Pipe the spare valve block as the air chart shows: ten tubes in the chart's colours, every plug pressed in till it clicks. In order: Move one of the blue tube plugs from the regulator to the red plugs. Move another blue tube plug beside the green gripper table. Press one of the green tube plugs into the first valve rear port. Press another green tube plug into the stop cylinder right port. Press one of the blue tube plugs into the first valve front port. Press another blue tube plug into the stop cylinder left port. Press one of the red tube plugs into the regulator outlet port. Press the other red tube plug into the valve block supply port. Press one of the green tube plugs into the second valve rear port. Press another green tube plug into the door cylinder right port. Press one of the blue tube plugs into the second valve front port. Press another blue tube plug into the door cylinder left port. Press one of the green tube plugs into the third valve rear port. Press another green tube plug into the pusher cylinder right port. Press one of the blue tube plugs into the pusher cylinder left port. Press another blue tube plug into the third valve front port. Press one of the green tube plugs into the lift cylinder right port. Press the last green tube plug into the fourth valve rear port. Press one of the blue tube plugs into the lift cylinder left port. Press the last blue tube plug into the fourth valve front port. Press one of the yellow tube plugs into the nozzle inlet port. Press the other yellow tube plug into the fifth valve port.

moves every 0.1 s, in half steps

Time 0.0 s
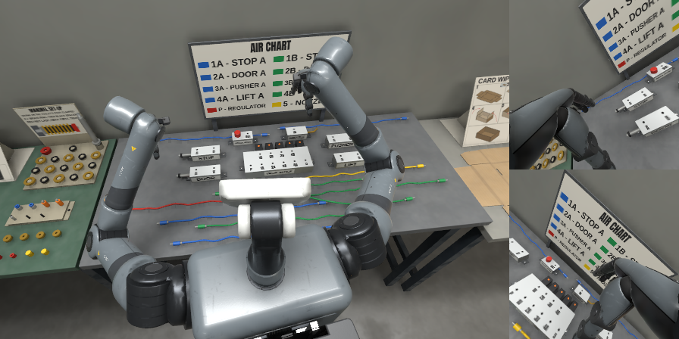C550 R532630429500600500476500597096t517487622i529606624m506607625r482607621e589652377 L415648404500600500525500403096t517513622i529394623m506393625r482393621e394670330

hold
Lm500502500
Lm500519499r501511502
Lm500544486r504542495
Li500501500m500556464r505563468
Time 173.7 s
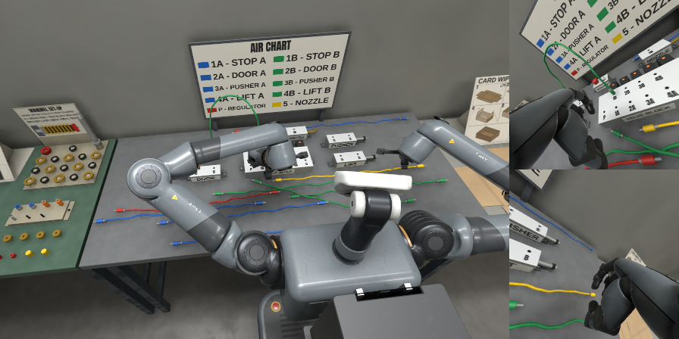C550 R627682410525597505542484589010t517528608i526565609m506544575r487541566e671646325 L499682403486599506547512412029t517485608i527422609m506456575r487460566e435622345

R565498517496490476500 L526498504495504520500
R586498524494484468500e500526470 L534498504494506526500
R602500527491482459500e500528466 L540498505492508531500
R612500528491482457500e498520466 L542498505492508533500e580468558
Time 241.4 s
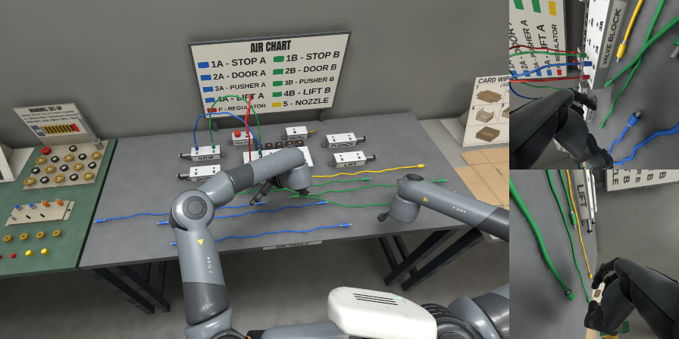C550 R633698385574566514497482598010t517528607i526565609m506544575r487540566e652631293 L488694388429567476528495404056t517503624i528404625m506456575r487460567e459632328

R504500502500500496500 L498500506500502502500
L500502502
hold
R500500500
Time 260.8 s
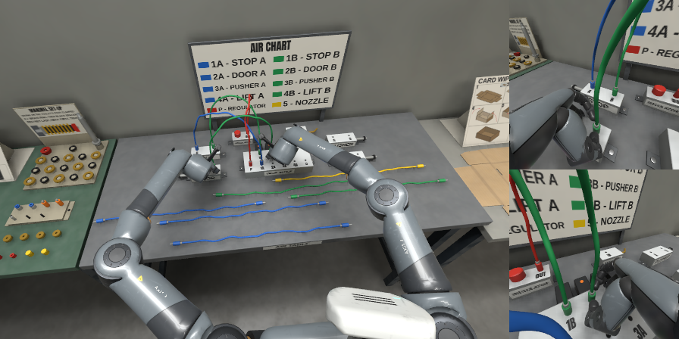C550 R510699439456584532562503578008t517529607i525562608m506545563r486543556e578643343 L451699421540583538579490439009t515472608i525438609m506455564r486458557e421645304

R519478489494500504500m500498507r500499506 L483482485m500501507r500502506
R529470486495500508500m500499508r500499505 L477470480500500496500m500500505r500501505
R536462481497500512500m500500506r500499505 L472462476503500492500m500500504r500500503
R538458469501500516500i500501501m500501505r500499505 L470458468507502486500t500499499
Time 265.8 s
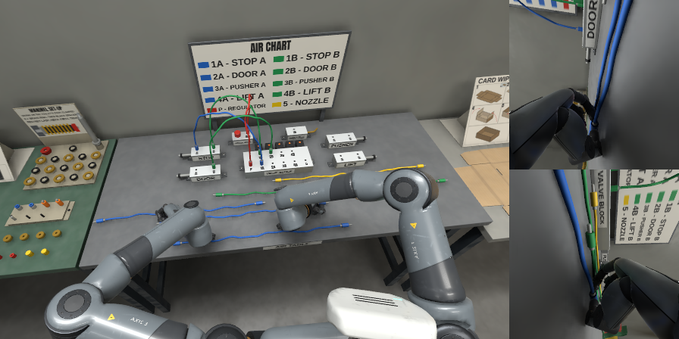C550 R556710384576564511501482598005t517531607i525562609m506544575r487541567e580621335 L411710365424565495526523406005t517469607i525439609m506456575r487460567e410641279

Ri499495500 Lt500498500i499505500
hold
Rt500502500i500497500 Lt500502500i500501500
Rt501506497i499493496m500500499r500500499 Lt501493496i499507495m500500499r500500498
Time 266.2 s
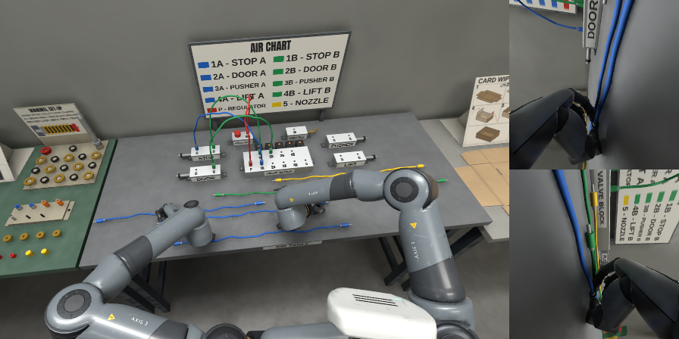C550 R556710384576564511501482598003t517532607i525559609m506544575r487541567e580621335 L411710365424565495526523406003t517468608i525442609m506456575r487460567e410641279

Rt503515493i499485491m500500497r500500497 Lt503484491i499515490m500500497r500500497
Rt504521488i499480486 Lt504478487i499519486
Rt504520489m500500497r500500497 L500500500t504483492i499516490m500500497r500500497
R498500498500500502500t504521488i498478486m500500497r500500497 L502496500500500498500t504486494i499514492m500500497r500500497
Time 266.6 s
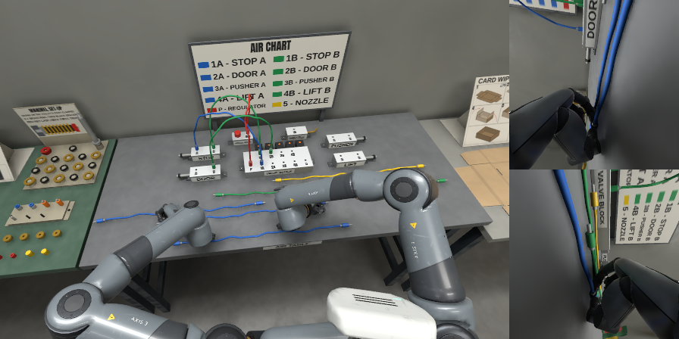C550 R556710384576564511501482598000t517534607i525558608m506544572r487541564e580621335 L411710365424565495526523406000t515466606i525443608m506456572r487460564e410641279

R498496498497500508500i498478485m500500497 L504492500500500494500t503491497i499510495m500500497r500500497
R494490498497498516500m500500497r500500497 L504486500501500484500m500500497r500500497
R494482498496500526500t504520488i498480485m500500497r500500497 L506480500502500474500m500500497r500500497
R494474498495502536500t504516491i499483488m500500497 L508476501505498462500
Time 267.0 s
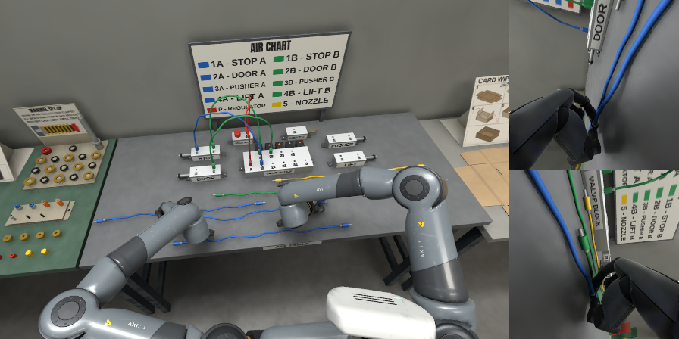C550 R555709384570570510502484599000t516534607i525558609m506544568r487541560e585618334 L412708365430571495528521406001t515467607i525443609m506456568r487460560e410639274

R494470498493500546500t504512494i499487492m500500497r500501497 L508472501505498454500t504490496m500500497r500499498
R492470497492500554500t504509495i499489493m500500497 L508468501506498446500t504489496i499511494m500500497r500499498
R490468499492502558500t504511495i499488492m500500497r500501498 L510466501508498442500t504487494i499513492
R486462501492502558500t503510495i499488493m500501498r500501499 L514460503508498442500t504485492i499515490m500499498r500499499
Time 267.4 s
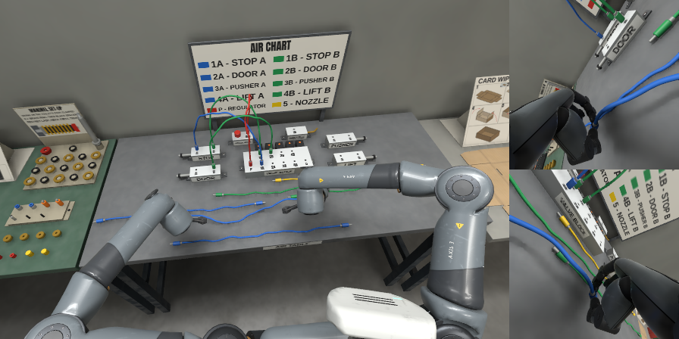C550 R551703383536593505508492599001t517534607i525558609m506544564r487542557e605615329 L415702365464593499537513408000t516466607i525443609m506456564r487459557e410637263

R478456502496504556500t503511495r500501499e579500468 L517454509510498445500t505482491i499517488
R471454510500508552500e556502474 L520452522514494447500t506480489i499519486r500498499
R462454521504514548500i499489493e535504487 L518454531517488453500t506478488i498520485
R457462537511522545500t502510495 L515462547521480459500i498521484
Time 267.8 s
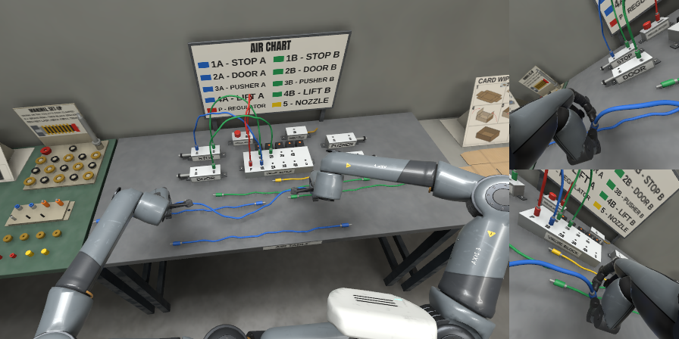C550 R543693385498600504515497599001t517534607i525557609m506545563r486543556e617616324 L421692370501600508544507411000t515466607i525443609m506455563r486457556e410636258

R454470549517532539500 L512470561525474466500t507480489i499519485
R452474557520538534500t503511495i499488493 L507476571524468472500t507485492i499516488
R451476563520540530500 L504478577524466474500
R453482567518538525500t504513494i499486491 L502484580524468478500
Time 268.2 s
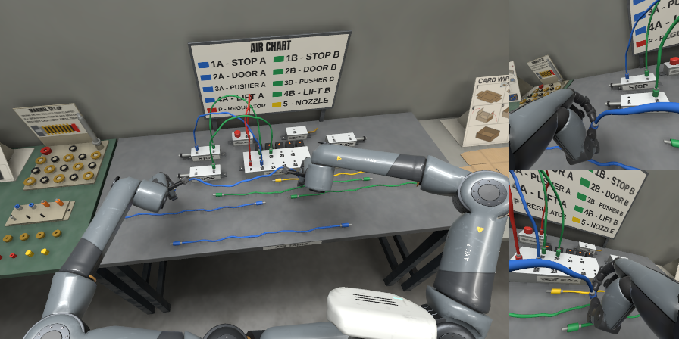C550 R532687398475595520542491590001t516534607i525557609m506545563r486543556e610617329 L423686385520594528565509424000t514465607i525443609m506455563r486457556e410636267

R459488571514534523500t504516492i499484489 L502488584519470483500t508483491i499518486
R467496574511526519500t504518490i499482487 L504496586513478485500t508481489i499520484e513502575
R471506574507516519500t504520488i498480485 L506506587509486485500t508479488i499521483
R469518566502508522500t505522487i498479483 L513516575508492478500
